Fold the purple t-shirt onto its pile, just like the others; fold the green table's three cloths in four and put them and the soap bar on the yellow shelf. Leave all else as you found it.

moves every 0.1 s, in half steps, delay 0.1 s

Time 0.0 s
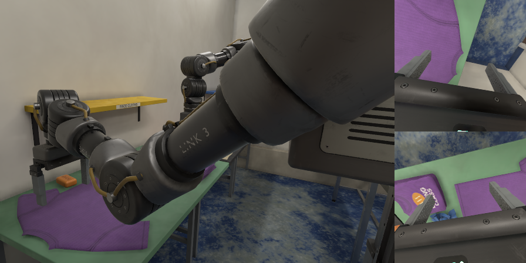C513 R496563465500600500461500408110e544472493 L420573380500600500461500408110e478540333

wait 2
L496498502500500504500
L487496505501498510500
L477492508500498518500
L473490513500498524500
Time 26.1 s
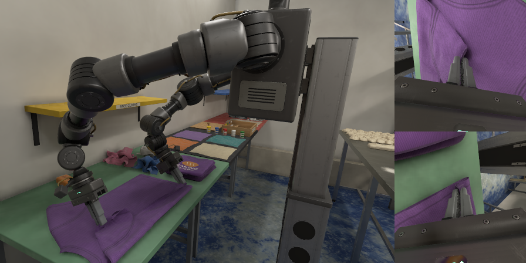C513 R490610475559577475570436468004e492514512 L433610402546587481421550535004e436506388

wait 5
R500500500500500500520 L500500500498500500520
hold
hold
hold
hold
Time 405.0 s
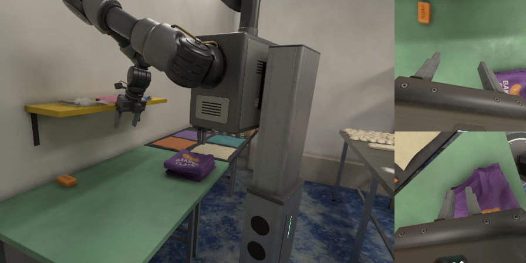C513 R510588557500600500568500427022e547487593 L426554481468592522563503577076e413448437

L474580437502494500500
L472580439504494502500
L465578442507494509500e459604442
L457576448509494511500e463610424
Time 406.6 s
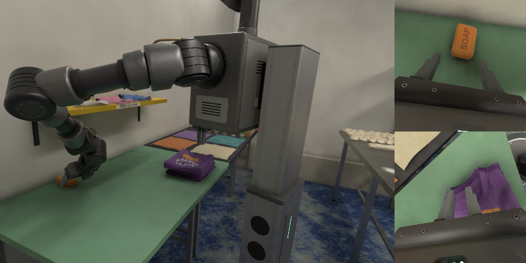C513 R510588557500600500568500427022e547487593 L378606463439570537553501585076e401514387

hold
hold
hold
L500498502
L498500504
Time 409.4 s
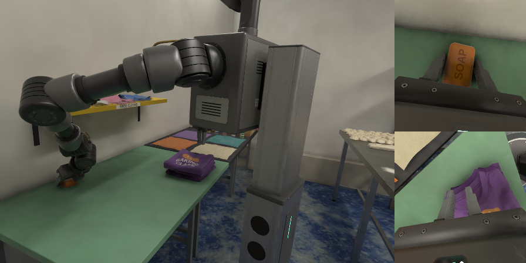C513 R510588557500600500568500427022e547487593 L366612473439570538553500585058e401519397

L500500500500500500493
L500498498500500500493
hold
L500498500
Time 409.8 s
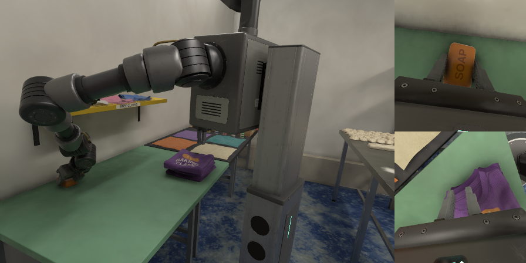C513 R510588557500600500568500427022e547487593 L366612473440570538553500585050e402519397

L500500502500500500493
L502500500500500500504
hold
hold
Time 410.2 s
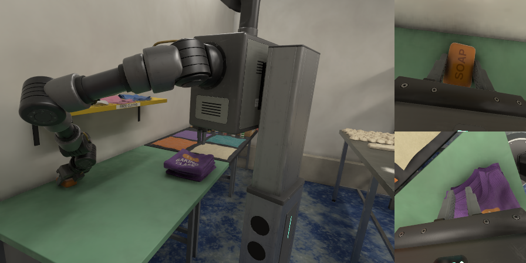C513 R510588557500600500568500427022e547487593 L366612473439570538553500585050e402519397

L500498500
hold
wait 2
L503482486
L505466468
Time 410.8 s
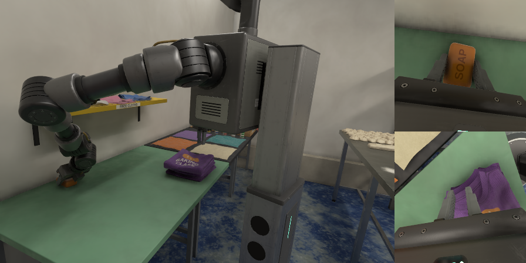C513 R510588557500600500568500427022e547487593 L366612472440570538553500584050e401519397

L503456446e498464441
L499456430500498500500e501460430
L492458419e505458424
L488462416500498500500e512462419
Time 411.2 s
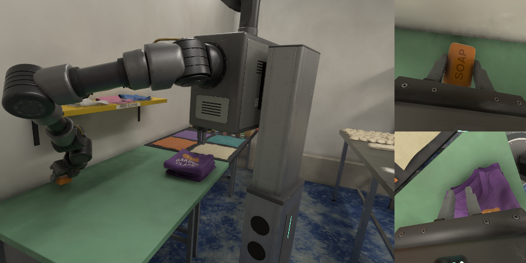C513 R510588557500600500568500427022e547487593 L366603460439570538553500585050e401512386

L484458418500498500500
L484456420
L485448426500496502500
L485444430
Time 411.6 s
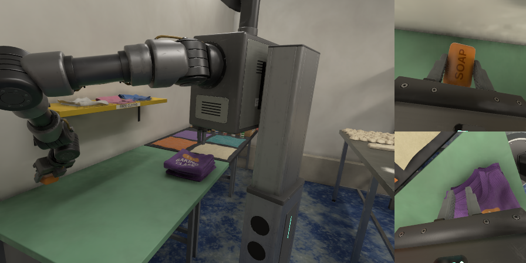C513 R510588557500600500568500427022e547487593 L363595444439570537552500586050e405505369

L484438434500496500500
L484434438
L485428444502498500500
L487422452500498500500
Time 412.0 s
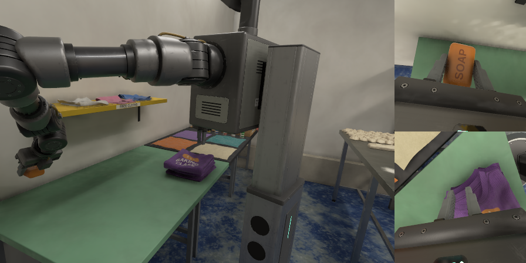C513 R510588557500600500568500427022e547487593 L360581430438570536550500587050e412497353

L491416469500496500500
L494412483
L497410494500496500500
L496406498
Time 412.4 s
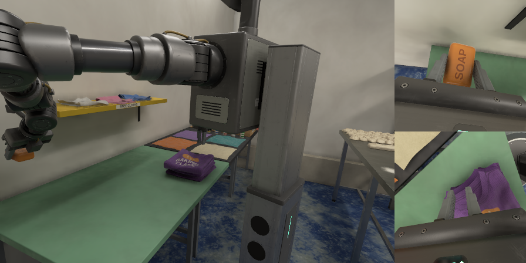C513 R510588557500600500568500427022e547487593 L359564424437569535548500588050e419493343

L498406500
L500408500500498500500
L500408500500496500500
L500406502
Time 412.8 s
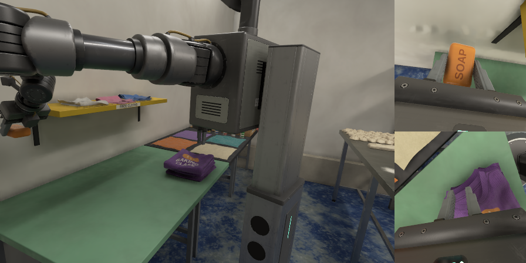C513 R510588556500600500568500427022e547487593 L359545423436569534546499589050e421489340

L501408510498496500500
L506412523e477466534
L512420539e468460545
L519428556500498500500e462452559
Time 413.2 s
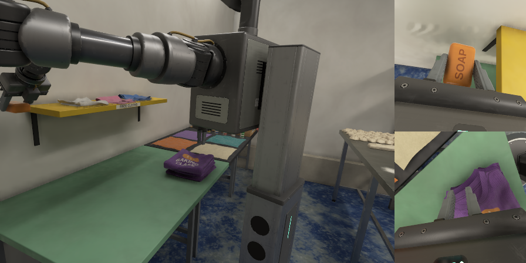C513 R510588556500600501568500427022e547487593 L359527426436570532545500589050e418485344

L523448571e459448572
L526464581500498500500e462436579
L526488587500496500500e466432585
L524504587e475424592
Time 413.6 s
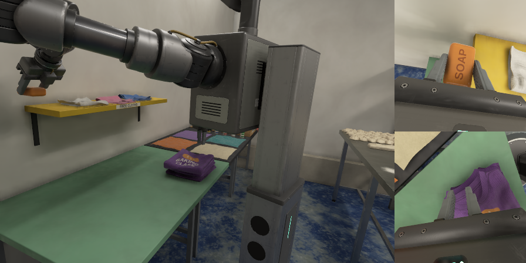C513 R510588557500600501568500427022e547487593 L364517440435570531543500590050e410474357

L522520586500496500500e479430596
L521528578e483448597
L516532562500498500500e482478579
L512528543e486496557
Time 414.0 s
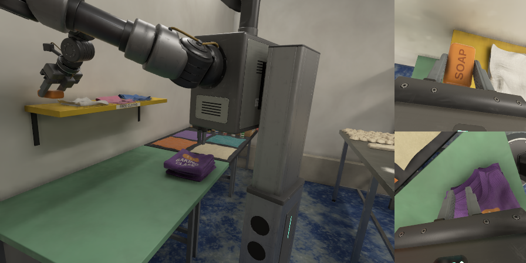C513 R510588557500600500568500427022e547487593 L368522457434570529541500591050e405460377

L506516523
hold
hold
hold
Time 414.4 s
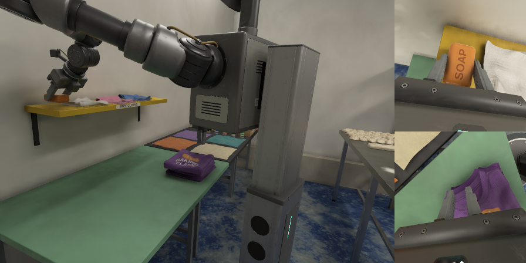C513 R510588557500600500568500427022e547487593 L369525462434570529541500591050e404460385

hold
hold
L500512502
L498524502
L498526502
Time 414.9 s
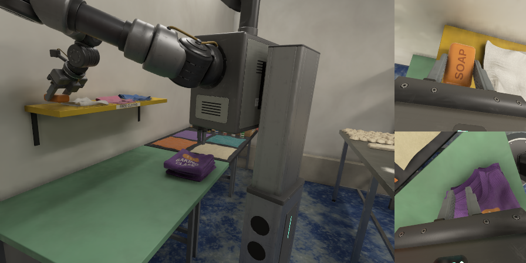C513 R510588557500600500568500427022e547487593 L369525462434570529541500591050e403460385

L500518500
L502510500
L502506500
hold
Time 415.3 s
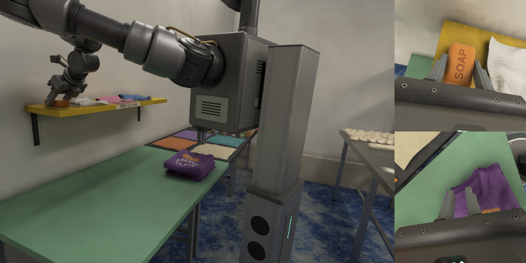C513 R510588557500600500568500427022e547487593 L369529462434570529541500591050e402463385

hold
L500500500500500500514
hold
hold
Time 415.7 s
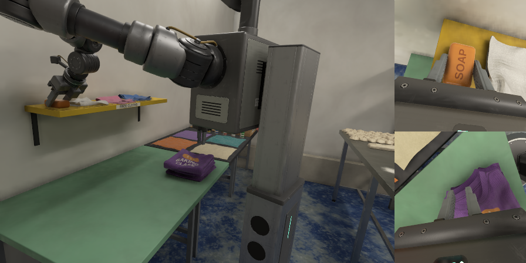C513 R510588557500600500568500427022e547487593 L369530462434570529541500591055e402463385

hold
hold
hold
L508486497
L515470491
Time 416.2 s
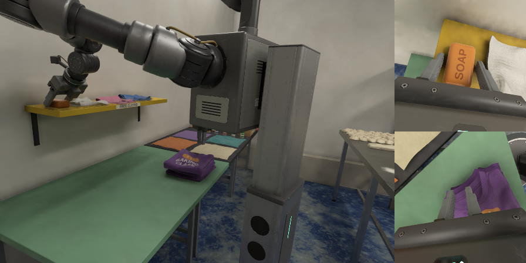C513 R510588557500600500568500427022e547487593 L369530462434570529541500591064e402463385

L523454488e518452496
L525446486e523442492
L523452488e521454492
L517466490e517468494
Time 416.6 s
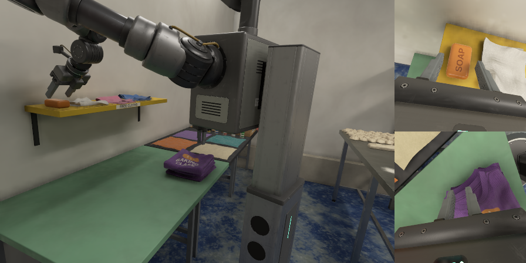C513 R510588557500600500568500427022e547487593 L373520460434569529541500591064e405455384

L507482495
L500494498
hold
hold
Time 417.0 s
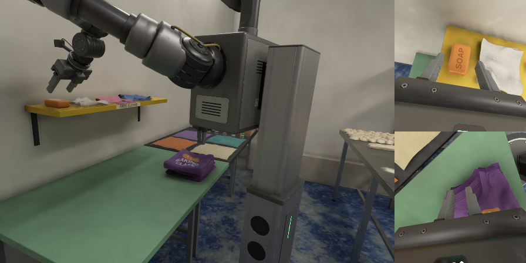C513 R510588557500600500568500427022e547487593 L375517459434570529541500591064e408451383

hold
R500486500500500500540 L511488489498500496540
R500472500500500500540 L520478476495500489540
R500456500500500500540 L532466465492500483540e527462468
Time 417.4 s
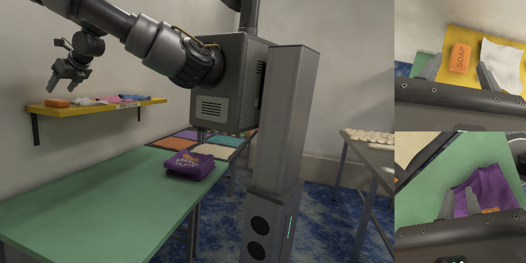C513 R510586557500600500568500427030e547487593 L376516457436571528541500591076e408450382

R502448498500500500540 L538460455490500479527e536454465
R500444498500500500540 L543456454490500477500e534462461
R500444500500500500540 L543458454490498477500e536464461
R500444500500500500530 L539458454490498477500e539464466
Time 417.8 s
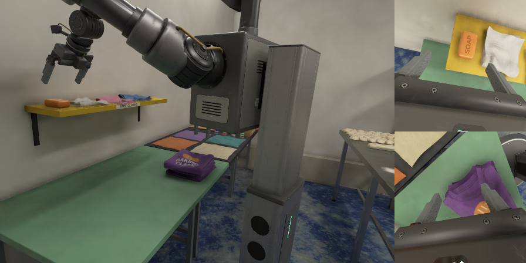C513 R510576556500600500568500427088e548479593 L384508449447582524541500591110e414443374

R500446500 L538458455490500477500e535470469
R500456500 L534464463490500481500
R500468500 L525474472493500485500
R500484500 L511486485
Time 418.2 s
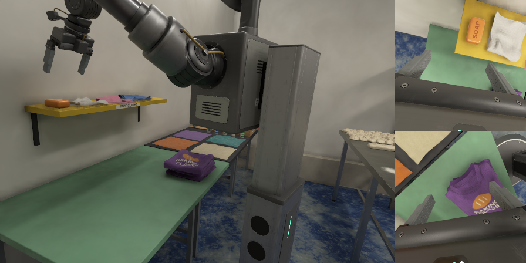C513 R510565556499600501568501427110e551471592 L392500440459590518540500592110e421437368

L502496496498500498500
hold
hold
hold
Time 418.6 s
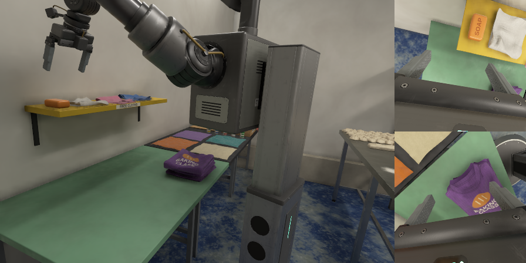C513 R510564556500600501568501427110e551469592 L392499439461591517540500592110e422437367

L506502521500500500460
L510504545500500498460
L515508570500500498460
L518510584498500498460
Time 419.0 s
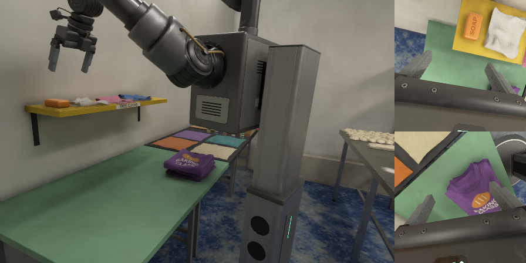C513 R510564556500600501568501427110e551469592 L394499445462591517540500592099e421435371

L519512590498500500468e495470592
L517514590500500500500e499474594
L518514586e499482590
L516514588500500498500e501488591
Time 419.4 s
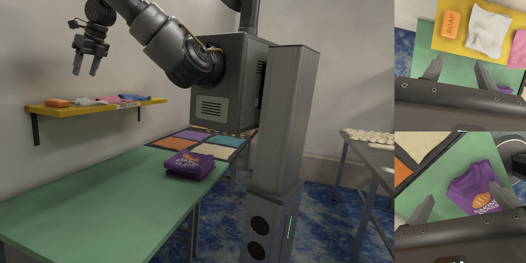C513 R510564557500600501568501427110e551469592 L397502463462591516540500592060e420429390

L516516588e501494591
L513518590500500498500e503500591
L513520590e505504589
L512522588500502498500e507508589
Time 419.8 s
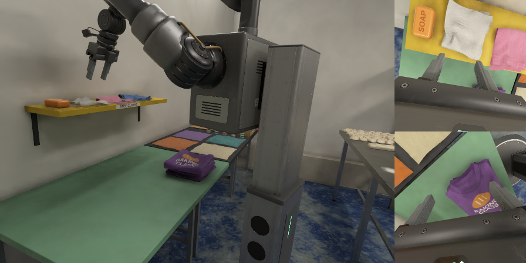C513 R510564557500600501568501427110e551469592 L400506482464592515540500592060e420427410

L508522585
L506524587
L504528587
L500530586500500500500
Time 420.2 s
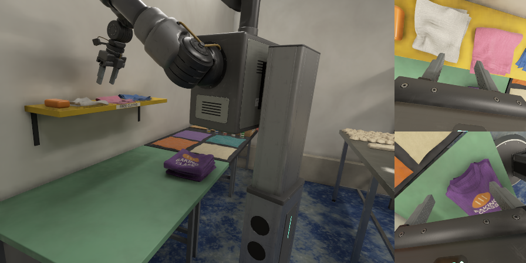C513 R510564556500600501568501427110e551469592 L402511500465592516541500591060e422430428

L498532584
L498536582500500498500
L499544576
L497550568
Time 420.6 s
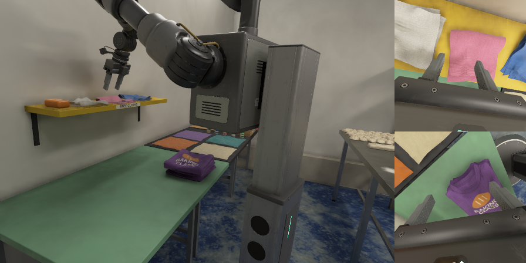C513 R510564557500600501568501427110e551469592 L401518518466593515540500592060e425436446

L498550544
L498544524
L499530508
L500520500e500506504
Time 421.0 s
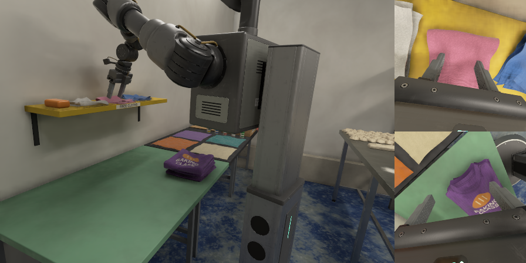C513 R510564557500600501568501427110e551469592 L401528526466593515540500591060e427445457

L500512498
L500510498
L500506500
hold
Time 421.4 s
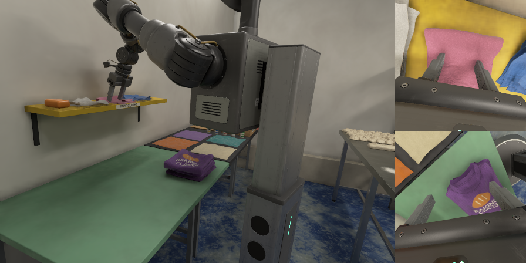C513 R510564556500600501568501427110e551469592 L401530526465593515540500591060e426446457

hold
L492502503
L483502506
L485504505
hold
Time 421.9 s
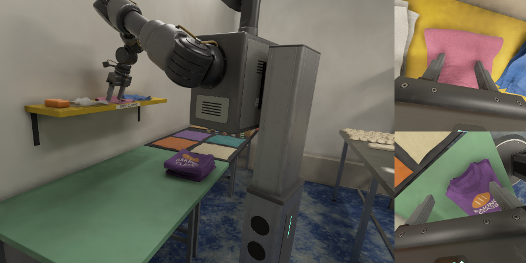C513 R510564556500600501568501427110e551469592 L399530527465593515540500591060e426447458

L498502500
hold
hold
L492502503
L483502506
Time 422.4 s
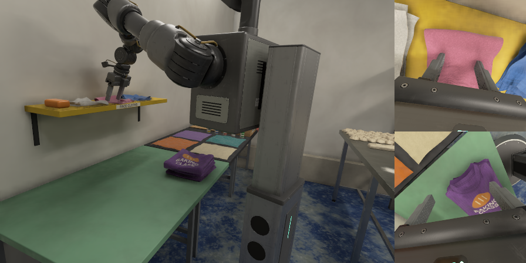C513 R510564556500600501568501427110e551469592 L398530527466593515541500591060e426447458

L479504508
L481502506
L490502503
hold
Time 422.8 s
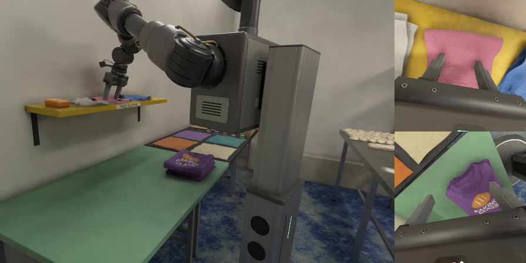C513 R510564556500600501568501427110e551469592 L395530528466593515540500592060e426448459

hold
L498494500
L500486500
L502474500
L504468498
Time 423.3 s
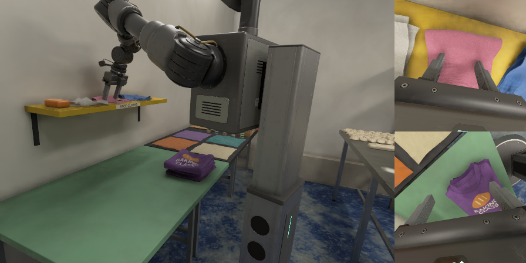C513 R510564557500600501568501427110e551469592 L395529528466593515540500591060e427448459

L502476498
hold
L500498500
hold
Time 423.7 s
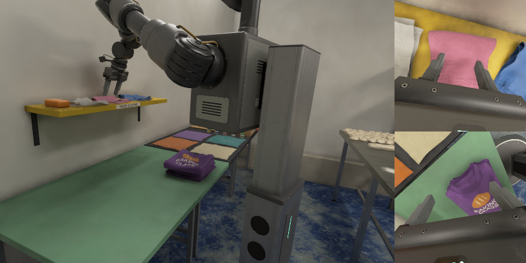C513 R510564556500600501568501427110e551469592 L395525528465593515540500591060e428445459

hold
L507482493500500500540
L512462483500500500540
L519448466500500500540
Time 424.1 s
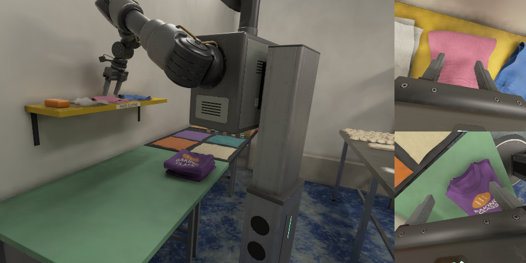C513 R510564557500600501568501427110e551469592 L395524528466593515540500591064e428445458

L527446448500500500532
L530450439
L530454435e498452438
L531462431
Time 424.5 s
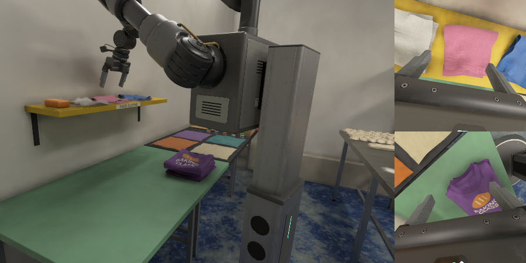C513 R510564557500600500568501427110e551469592 L401513519465592516541500591110e427436448

L531466429
L531472427
L529474424
L530478422
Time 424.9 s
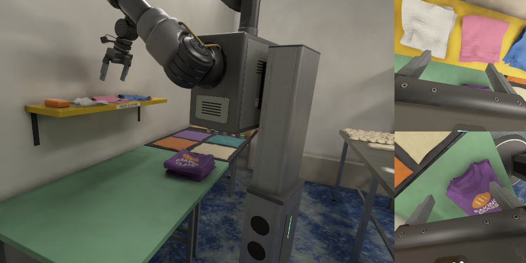C513 R510564557500600500568501427110e551469592 L407506504465592516541500591110e426428434

L530478422e509466429
L530480422e521460428
L529480424e517468429
L526484436e508482442
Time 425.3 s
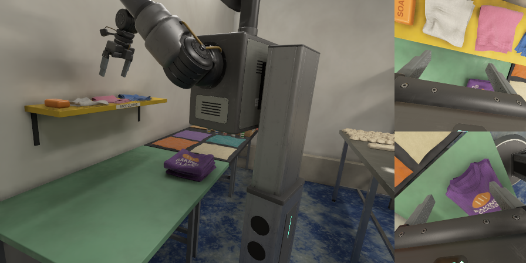C513 R510564556500600500568500427110e551470592 L413501489465592516541500591110e428421419

L516490455e504490460
L506498476
hold
hold
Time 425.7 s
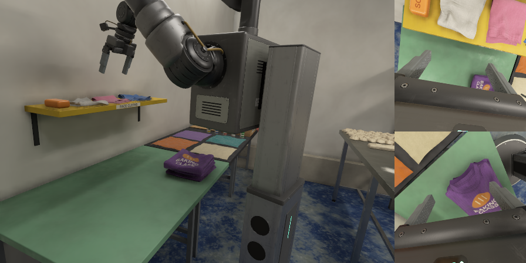C513 R510564556500600501568501427110e551469592 L417499478465592516541500591110e429418410

hold
L502498500
hold
hold
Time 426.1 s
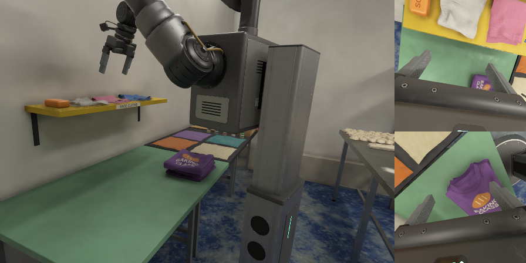C513 R510564557500600501568501427110e551469592 L417499479466593515541500591110e429418410

hold
hold
L500500500
hold
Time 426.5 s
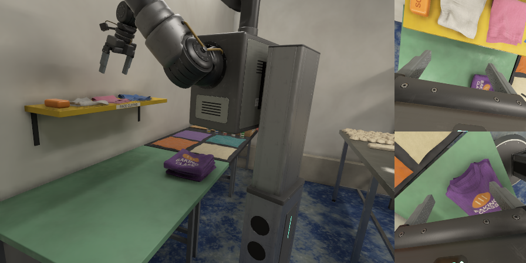C513 R510564557500600501568501427110e551469592 L417499479466593515541500591110e429418410

hold
hold
hold
hold
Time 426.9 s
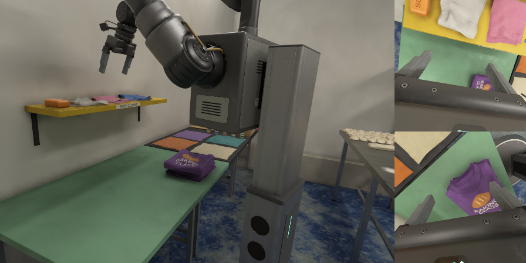C513 R510564556500600501568501427110e551469592 L417499479466593515541500591110e429418410

done
